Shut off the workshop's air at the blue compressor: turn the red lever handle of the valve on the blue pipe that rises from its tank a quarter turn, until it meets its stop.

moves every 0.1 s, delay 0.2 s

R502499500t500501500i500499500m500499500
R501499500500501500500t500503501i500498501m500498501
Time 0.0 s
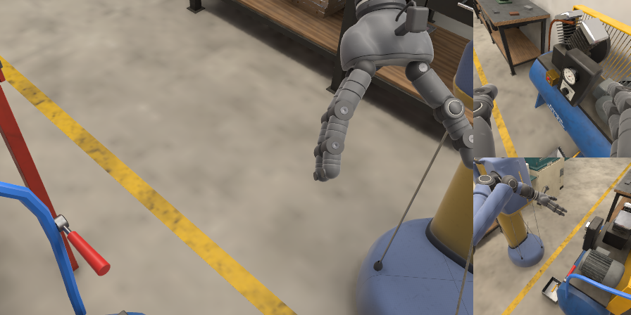C547 R548606357508556417401495486152t500408677i515590678m485590678e478606499

R499500500500502499500t500511504i500492503m500492503
R495500501500504497500t500504500i500496500m500496500
R490501502499506495500i500497499m500497499
R485502503499509494500t500499497
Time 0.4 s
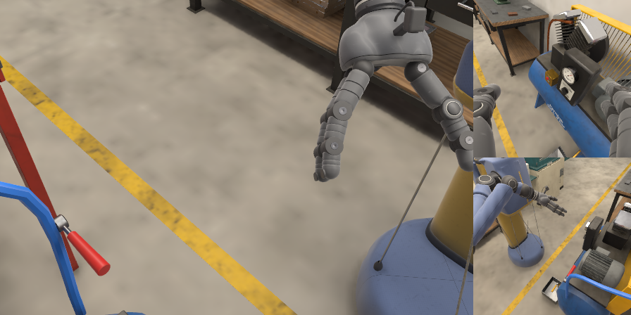C547 R547607357507555417401497489146t500416679i515584680m485584680e478606500

R481504504499512492500t500502499i500497499m500497499
R478505504498515490500t500503499
R477506504498516489500t500505500i500496500m500496500
R476505504498516490500t500505500i500496500m500496500
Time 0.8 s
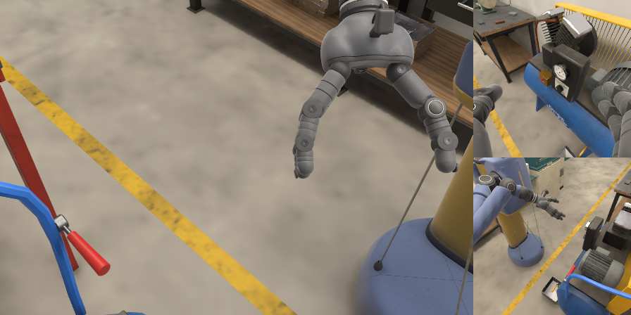C547 R538609359500553415401509506142t500417677i515581678m485581678e479608507

R475505503498516490500i500495500m500495500
R475506503498516489500t500507500i500495500m500495500
R475506504498516489500t500505502i500496501m500496501
R476505504498516490500t500500499i500498500m500498500
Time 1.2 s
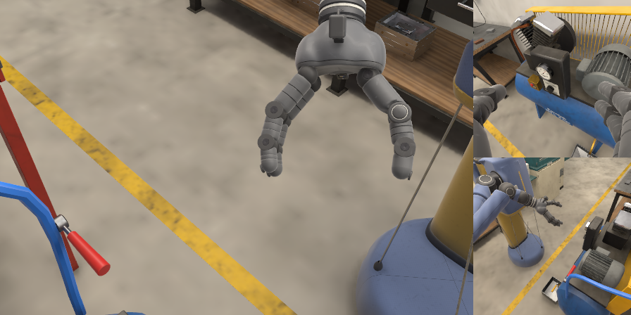C547 R526612360489552415407525527130t500423677i515576679m485576679e481610513

R476506503498516490500t500506499i500491499m500491499
R475506503499516489500t500508499i500491499m500491499
R475506503499516489500t500510500i500491499m500491499
R475505502498516490500t500507500e502496506
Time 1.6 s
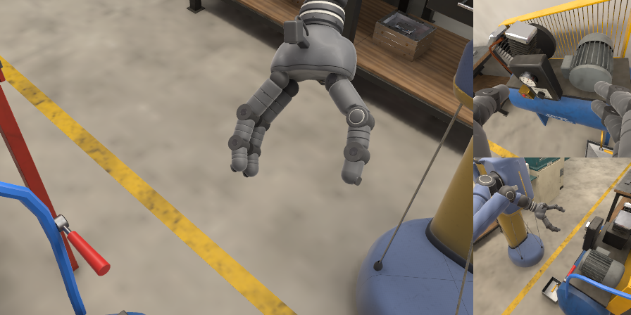C547 R515615362478552418421540546115t500430677i515567678m485567678e481611516

R476507502498516490500t500506500i500495500m500495500e502489508
R475507503499516489500t500506500i500494500m500494500e501487508
R475506503499516489500t500507500i500494500m500494500e500489506
R476507502499516489500t500508500i500494500m500494500e500483505
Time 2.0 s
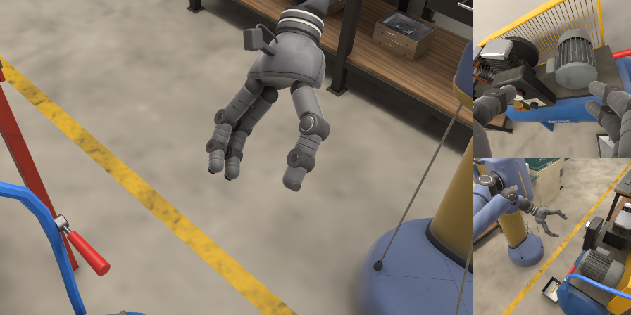C547 R503618363468554422441553561100t500438677i515561678m485561678e481607517

R476507501498517490500t500506500i500494500m500494500e499481504
R476506501498516490500t500506500i500494500m500494500e500482504
R476508501499516489500t500505500i500495500m500495500e499483501
R475507501499516489500i500495500m500495500e500481499
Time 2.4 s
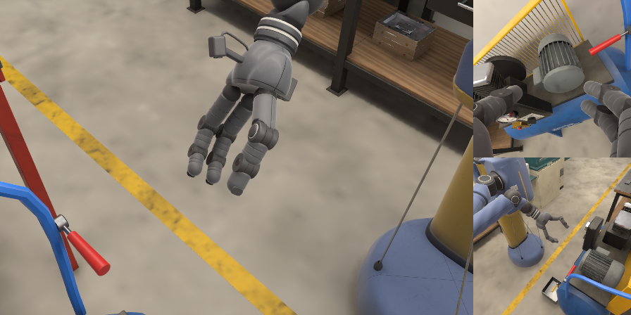C547 R492622364460558429466562570085t500446677i515554678m485554678e481600518

R475508500499516489500t500504500i500495500m500495500e498483498
R476509500499516489500t500505500i500495500m500495500
R477509499498516489500t500505500i500494500m500494500e499482496
R477510498498516490500t500505500e499479494
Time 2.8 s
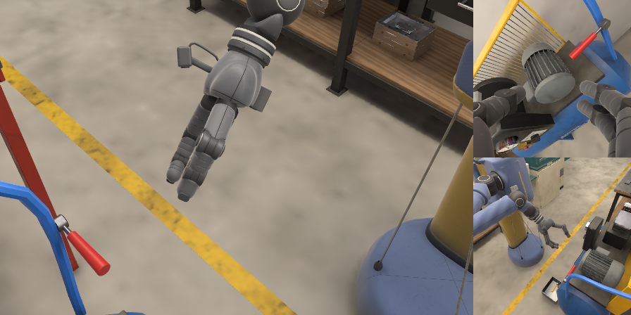C547 R481626365455564437493567574074t500451677i515548678m485548678e480593515

R476509499499516490500t500505500i500494500m500494500e500478495
R477512498499516489500t500505500i500495500m500495500e499486491
R477512497499516489500t500505500i500495500m500495500e499485490
R479514495499516489500t500505500i500495500m500495500e499486488
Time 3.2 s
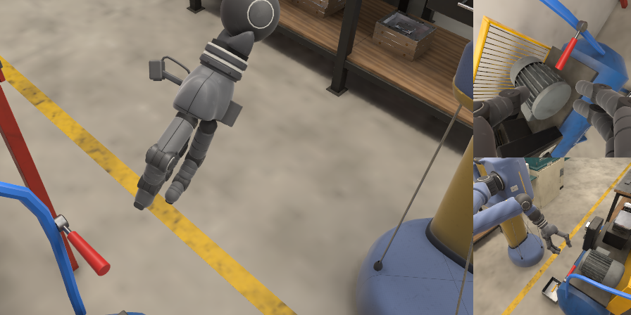C547 R470631364452569446521568570061t500458677i515542678m485542678e480584512

R480515494498516489500t500504500i500495500m500495500e499486485
R483514494499515490500t500506499e499488487
R487511494499512492500t500512497i500491498m500491498
R493508495499508495500t500499500i500499500m500499500
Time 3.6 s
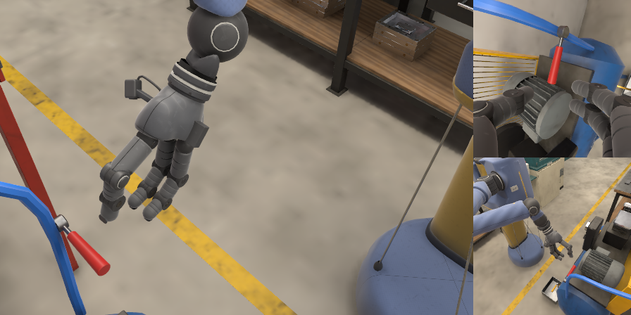C547 R460638362453576455547565560050t500463677i515536678m485536678e479577505

R497505497500505497500t500496501
R499502498500503499500
hold
hold
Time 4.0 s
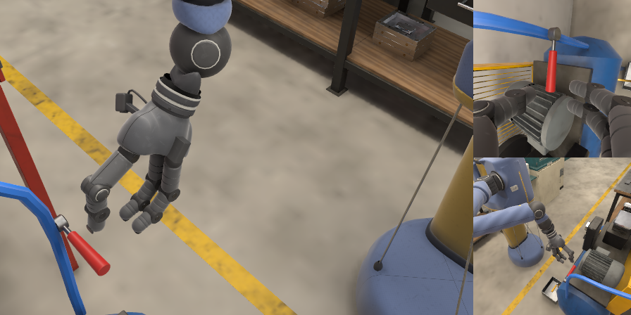C547 R458642361454578459556562555048t500464676i515535678m485535678e479577501

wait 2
R502498500
R503497500
R503496500
hold
R502498500
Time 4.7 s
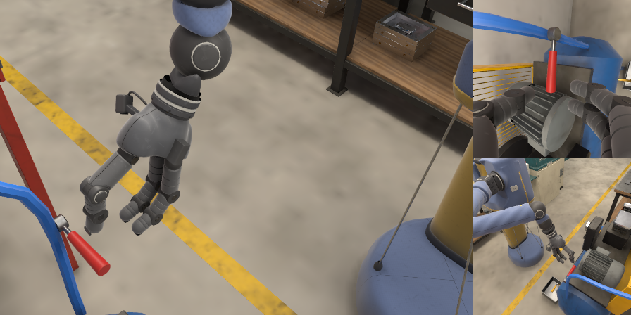C547 R458641361453578459555562555049t500463677i515535678m485535678e479577501

hold
Rt500502500i500498500m500498500
R498503497
R494510493i500499500m500499500
R490517489500500499500
R488520487t500505499i500497500m500497500
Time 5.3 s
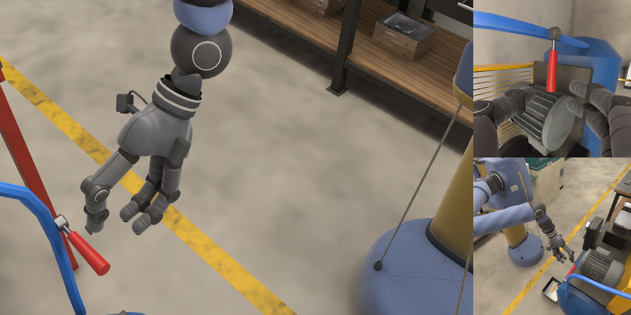C547 R457642360453578459556562555046t500465677i515534678m485534678e478578500

R489519488t500505500i500496500m500496500
R491516490i500496500m500496500
R494512493t500504500i500496500m500496500
R495509495t500504500i500496500m500496500
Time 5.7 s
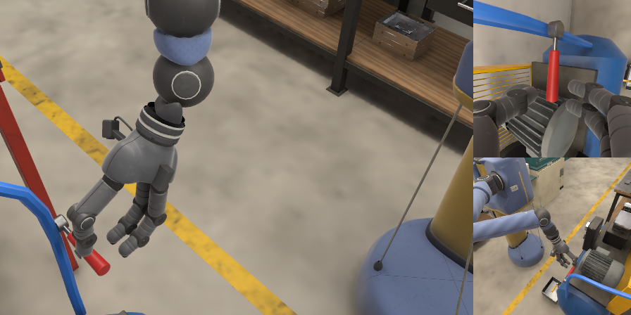C547 R452651355454579459556561555039t500469676i515531678m485531678e478583496

R497505496t500505500i500496500m500496500
R499503498t500504500i500496500m500496500
R500501499t500504500i500496500m500496500
Rt500504500i500496500m500496500e500500501
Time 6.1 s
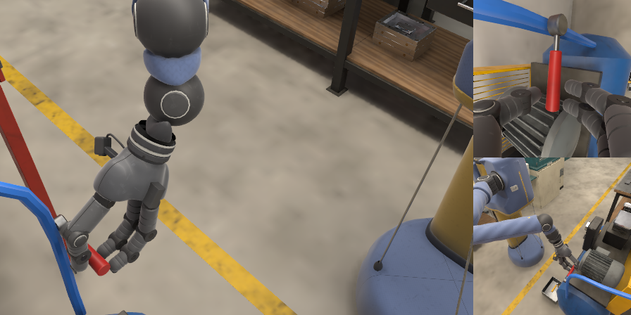C547 R449655353454579459556562555030t500474676i515526678m485526678e477585495

Rt500504500i500496500m500496500
Rt500504500i500496500m500496500
Rt500504500i500496500m500496500
Rt500504500i500496500m500501500
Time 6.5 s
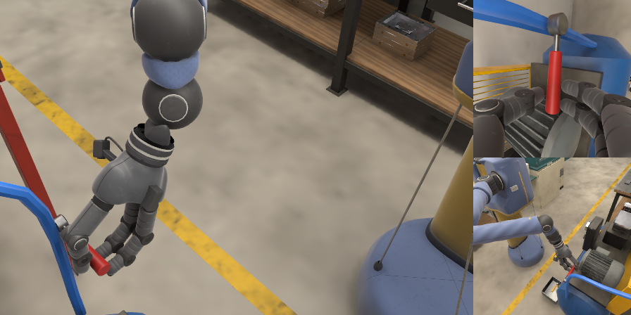C547 R449656352454579459556562555020t500479676i515522678m485522678e477584495

Rt500499500i500501500m500499500
R502494500498500499500t500503499i500498499m500496499
R501490501496501497500t500508497i500494498m500492498
R500485502491503496500t500511496i500491497m500490497
R500480503486505495500i500490497m500488496
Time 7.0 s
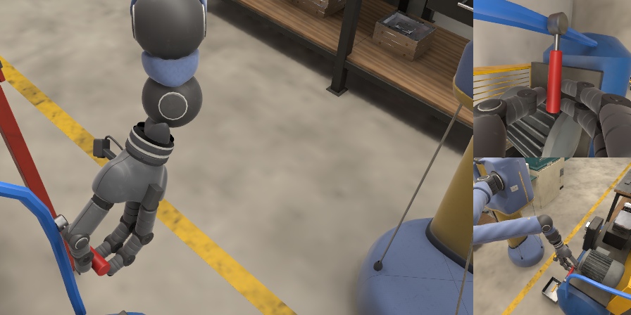C547 R449655353455579457558562553016t500483676i515521678m485523679e478584497

R499477504482506496500t500506497i500489496m500486495
R499478505481507498500
R499481505481508499500t500505498i500488496
R498483504481509500500
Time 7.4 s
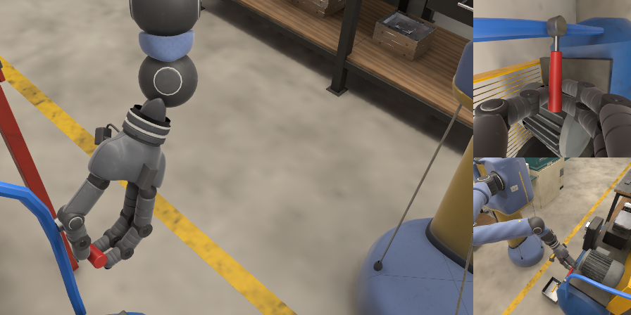C547 R448648354456570444565568534015t500485675i515522679m485524679e479589510

R497484504481510501500
R497484504481510502500m500485495
R497486504482511501500m500486496e505510524
R496487504482512501500t500503499
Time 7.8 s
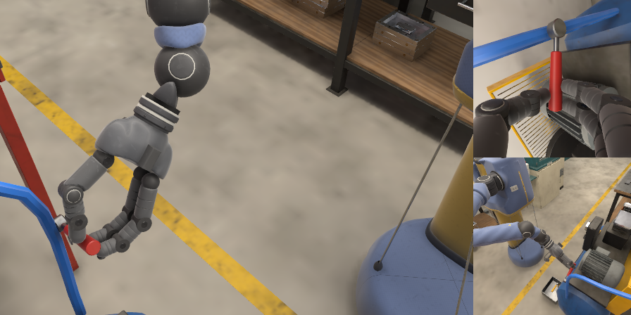C547 R448643356448555435567574508014t500486675i515521679m485524679e482594522

R496487504482513501500m500485496
R496487504482514500500m500485495
R496488504483514500500t500504498
R496488504484514499500
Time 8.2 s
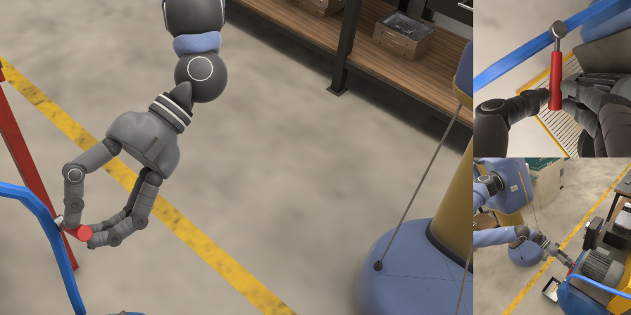C547 R446640359436539434566572479014t500486675i515520678m485523678e483598528

R495488504484514498500i500491497m500487496
R494489504484514497500
R494489505484514496500
R493489505485514495500
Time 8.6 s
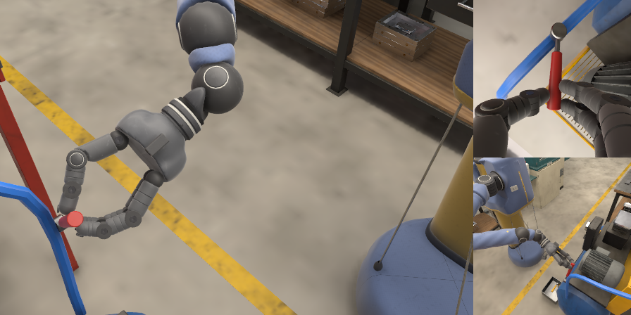C547 R444637361425529440562562452013t500485675i515519677m485522677e484603528

R492489505485514494500
R491489506485513492500t500505498
R490489508486511490500
R489489510486509488500i500494498
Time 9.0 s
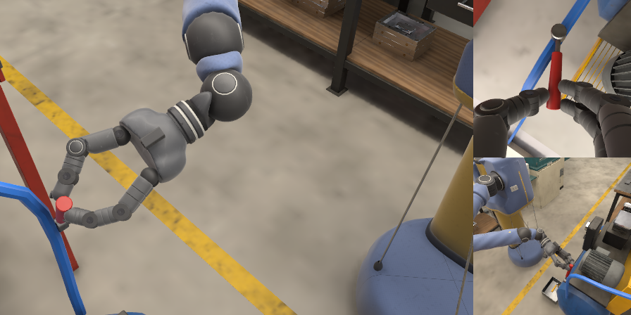C547 R442635364418525448557544431013t500484675i515518677m485522677e483606525

R487490511486506487500e503501506
R486491512486504486500e504498513
R486492512487503486500
R487494511489502488500
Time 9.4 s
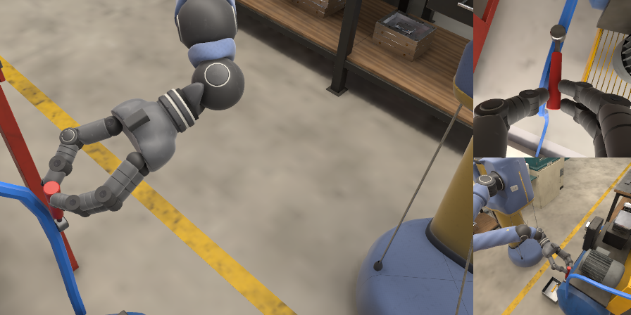C547 R438633368419530450557519420013t500484675i515518676m485522677e484608528

R490495508492501491500m500489497
R493495506494500495500
R494496504497501497500
R494496504498501499500
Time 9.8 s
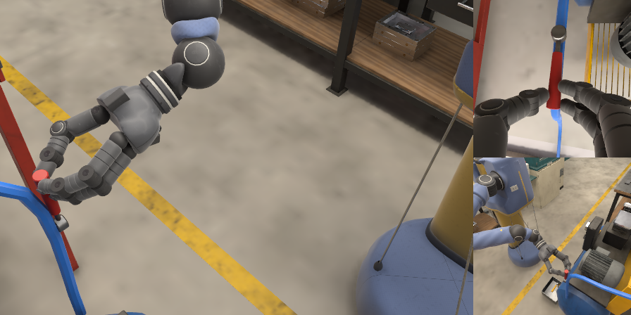C547 R434632372423535446558501419013t500485675i515518677m485522678e486607533

Rm500487496
Rt500506498m500488497
Rt500505498
hold
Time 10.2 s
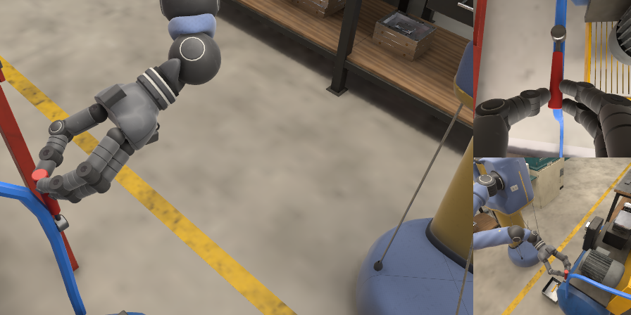C547 R434632372424535445558500419012t500487674i515519677m485524678e486607534

Rt500504498i500493498m500489497
R496496502t500501500i500497500m500495499
R497496501t500499500i500501500m500500499
R499496500t500497501i500501500m500501500
R500496499t500496500i500502499m500501499
R503496500t500495500i500502499m500502499
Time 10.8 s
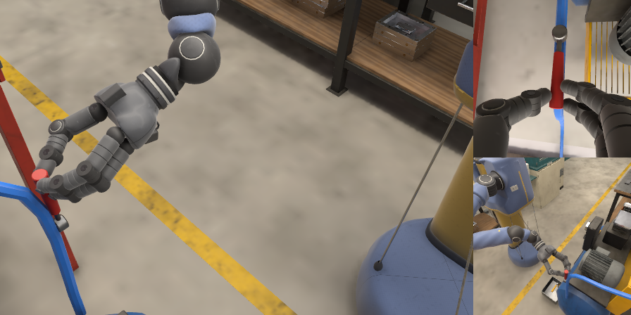C547 R434632372424535445558499419015t500487674i515523678m485527679e486607534

R506495502t500485501i500509500m500508499
R512493506t500477502i500520501m500517499
R519490511t500471502i500525501m500523500
R526487517t500471501i500527501m500525500
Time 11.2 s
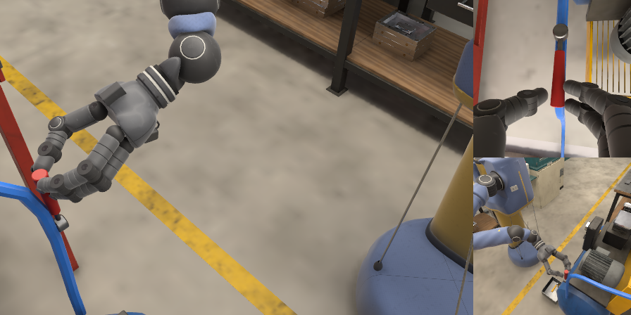C547 R435631373423534446557499418032t500476675i515529677m485533678e486607535

R531485521t500471500i500526500m500525500
R533484522t500471500i500526500m500525500
R533484522t500472500i500522500m500521500e504488511
R531485520t500473499i500521500m500522499e503487509
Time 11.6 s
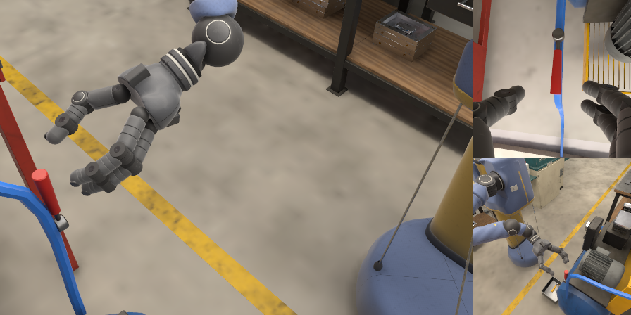C547 R445626380423534445558499418100t500440677i515562679m485563679e488604540

R527486518t500482499i500513500
R521489513t500494500i500510499m500509499
R514494508t500497500m500503500
R507496504
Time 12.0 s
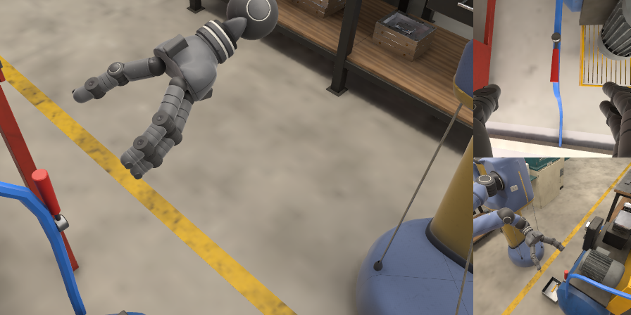C547 R457621389423534445558499418152t500409676i515586679m485589678e489600542

R504498501501501500500t500499500i500501500
hold
R502498499
hold
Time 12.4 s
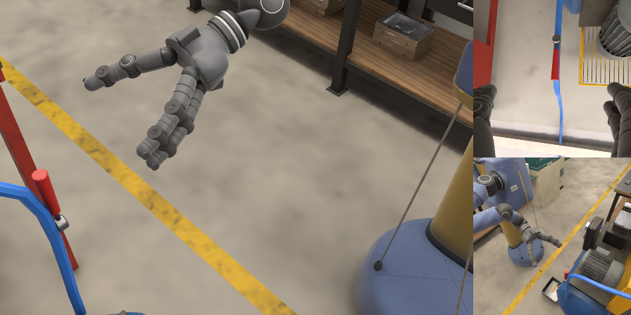C547 R459620390423534446557499418152t500408677i515590678m485590678e488599541

hold
hold
hold
hold
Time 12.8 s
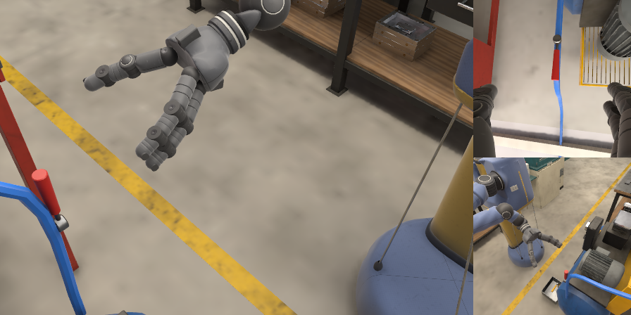C547 R459620390423534446557500418152t500408677i515591678m485590678e488599541

hold
hold
hold
hold
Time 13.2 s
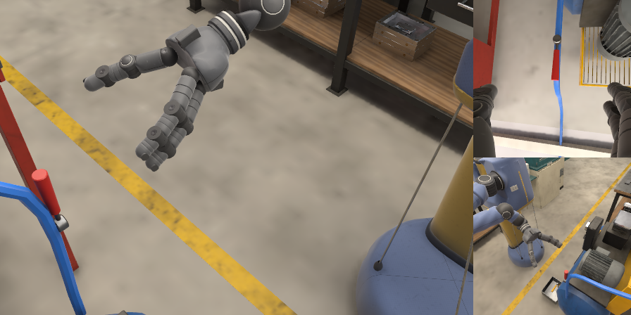C547 R459620390423534446557500418152t500408677i515591678m485590678e488599540

hold
hold
hold
hold
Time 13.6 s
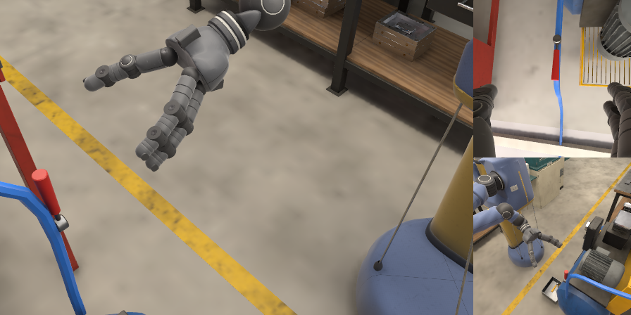C547 R459620390423534446557500418152t500408677i515591678m485590678e488599540

done
